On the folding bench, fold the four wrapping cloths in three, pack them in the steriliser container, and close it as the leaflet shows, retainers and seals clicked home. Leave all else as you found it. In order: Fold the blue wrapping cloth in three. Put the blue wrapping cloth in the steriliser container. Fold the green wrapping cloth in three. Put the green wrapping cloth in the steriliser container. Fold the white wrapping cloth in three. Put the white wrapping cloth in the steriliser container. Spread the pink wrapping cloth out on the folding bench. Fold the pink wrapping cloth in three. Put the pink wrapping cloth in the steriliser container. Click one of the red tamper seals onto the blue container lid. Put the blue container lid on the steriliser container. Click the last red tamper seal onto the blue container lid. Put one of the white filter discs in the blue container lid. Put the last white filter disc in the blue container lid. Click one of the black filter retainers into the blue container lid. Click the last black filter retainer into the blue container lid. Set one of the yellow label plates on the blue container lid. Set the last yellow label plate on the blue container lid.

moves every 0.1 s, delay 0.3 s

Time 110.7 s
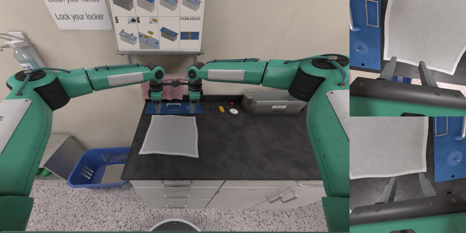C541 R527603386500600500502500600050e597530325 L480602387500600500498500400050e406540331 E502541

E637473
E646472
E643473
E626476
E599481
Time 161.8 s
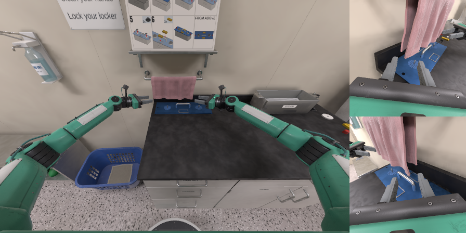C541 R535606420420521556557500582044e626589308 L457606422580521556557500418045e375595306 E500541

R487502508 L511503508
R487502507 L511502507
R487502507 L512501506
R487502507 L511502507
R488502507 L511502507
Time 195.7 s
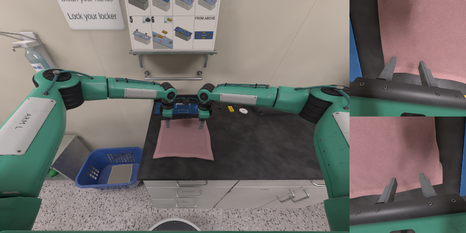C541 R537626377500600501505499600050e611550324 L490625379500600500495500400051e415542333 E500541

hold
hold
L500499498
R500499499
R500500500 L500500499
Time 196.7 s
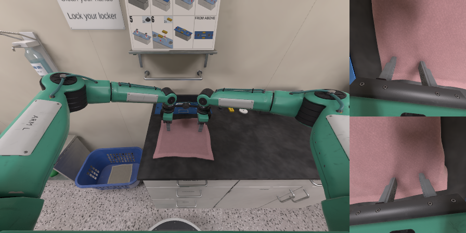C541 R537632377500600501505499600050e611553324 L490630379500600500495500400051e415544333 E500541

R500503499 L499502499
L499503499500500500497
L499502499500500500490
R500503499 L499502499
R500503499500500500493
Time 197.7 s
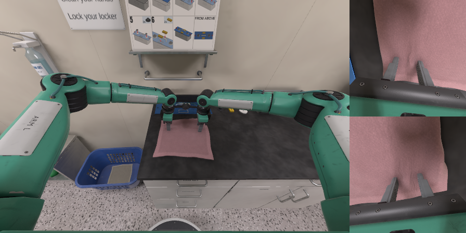C541 R537632377500600500505500600043e611553325 L490631380500600501495501400041e415545334 E500541

R500502499 L499502498
hold
R500502499500500500493 L499502498499500500492
hold
hold
hold
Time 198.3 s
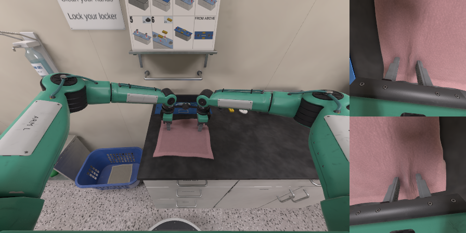C541 R536632377500600500505500600029e611553325 L490631380500600501495501400029e415545334 E500541

R500503499500500500493 L499502498499500500493
hold
R500502499
L499503499
R500502499500500500493 L499503499499500500494
L499502498
R500503499
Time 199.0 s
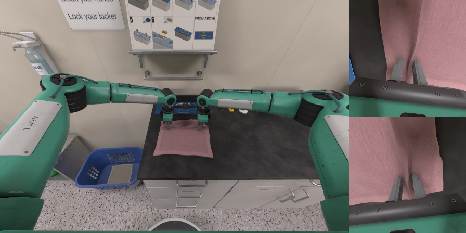C541 R536632377500600500505500600023e611553325 L490631380500600501495501400022e415545334 E500541

hold
R500502499500500500493 L499502498499500500493
hold
L499503499
hold
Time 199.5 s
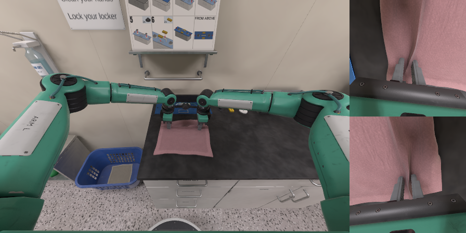C541 R536632377500600500504500600010e611553325 L490631380501600501495501400011e415545334 E500541

R500503499500500500495 L499502498500500501495
R500503499500500500495 L499502498500500501495
hold
L498503499499500500500
hold
R501503498500501499490 L499502498499500500490
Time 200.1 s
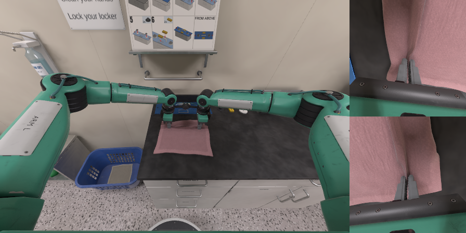C541 R536632377500600501504500600004e611553325 L490631380500600501495501400005e415545334 E500541

hold
L498503499
hold
hold
hold
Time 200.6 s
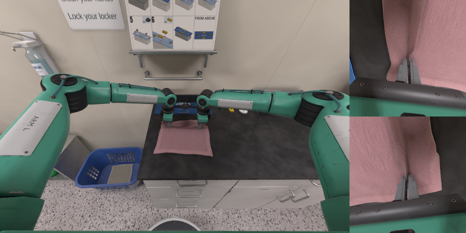C541 R536632377500600501505499600004e611553325 L490631380501600501495501400004e415545334 E500541

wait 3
R501498496499500500500 L498498496
R501493494 L497494494499499501500
R501489494 L497490494
R499487493 L498487493500500501500
R499485490501500500500 L499486490501500501500
R499483488502500500500 L499484488503500500500
R499483487503500500500 L498483486503500500500
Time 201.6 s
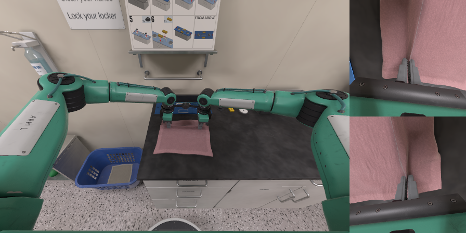C541 R537629375500600500505500600004e612551324 L489628378500600500496500400004e414543333 E500541

R498483486504500500500 L498483486503500500500e493485495
R498485485504500500500 L498485486504500500500
R499487485505500500500 L499487485505500500500
R498488485506500500500e507490494 L499488485506500500500
R498488484506500500500 L498488485506500500500
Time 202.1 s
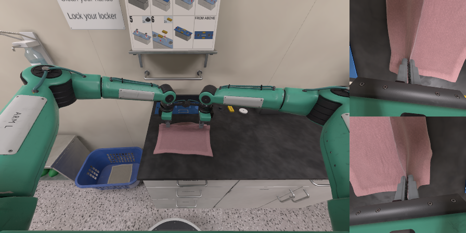C541 R536621369500600505505495600004e617547321 L489620372499600505496505400004e410535330 E500541

R498490484506500500500 L498490484506501500500
R498493484507500500500 L499493484507501500500
R498495484507500500500 L499495484507500500500
R498495485507500500500 L498495484507500500500
R499497490 L498496490
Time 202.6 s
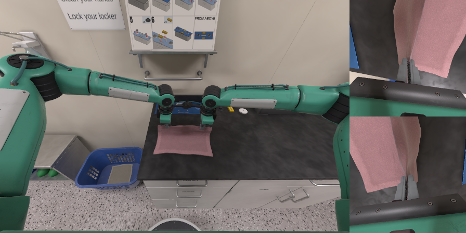C541 R536616361500599516505484599004e621543317 L489614364499599516495516401004e406529327 E500541

hold
hold
hold
L500499499501500500500
R499498498 L500499498
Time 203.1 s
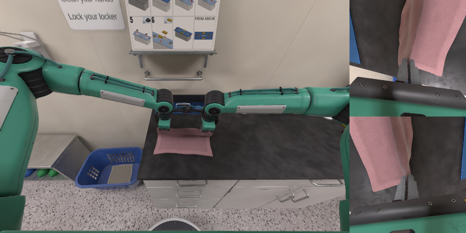C541 R535614357500597523505477597004e623542316 L488613359499597523495523403004e404527326 E500541

R499498498
R499498498
hold
hold
R499499499
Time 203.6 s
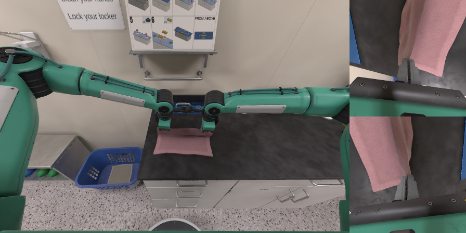C541 R535614356500597523505477597004e623542316 L488613359499597524495524403004e405527326 E500541

hold
R500498502499501500500 L499498502499500500500e502499500
R500497506496501499500 L500496506496500500500
R500495510494500499500 L500495510493499500500
R500495511493500500500 L500495511492499499500
R500496511493500500500e491497506 L500496510493500499500
R500495510493500500500 L500495510493500500500
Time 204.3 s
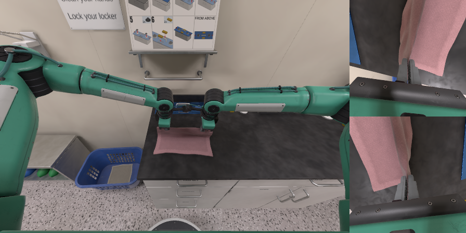C541 R535613358501598519505481598004e621542317 L488612361499598519495519402004e405527327 E500541

R500494510492500500500 L500494510492500500500
R500495510492501500500 L501495510492500500500
R500496508494501500500 L501497507494500500500
R500497503497500500500 L500498503
hold
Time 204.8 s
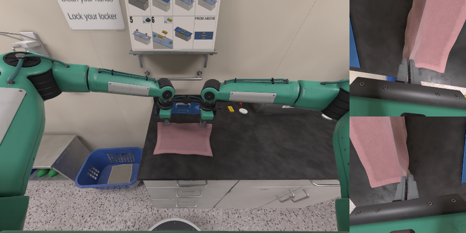C541 R536611364501600505505495600004e617541320 L489610367500600504496504400004e407531328 E500541

hold
hold
hold
L499499499499500500500
R500500500499500500500 L499499499
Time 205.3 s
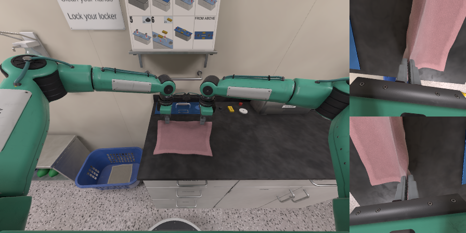C541 R536610366501600501505499600004e616541320 L489609369500600501496501400004e408531329 E500541

R500500500
hold
hold
hold
hold
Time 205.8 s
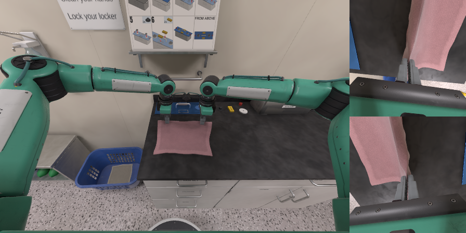C541 R536611366500600500505500600004e616542320 L489609369500600500496500400004e408531329 E500541

hold
R499504495502500500500 L499504495502500499500
R499508491504500500500 L499508491504501499500
R499509488504500500500 L499509489504501500500e499498499
R499508488504500501500 L500508489504500500500
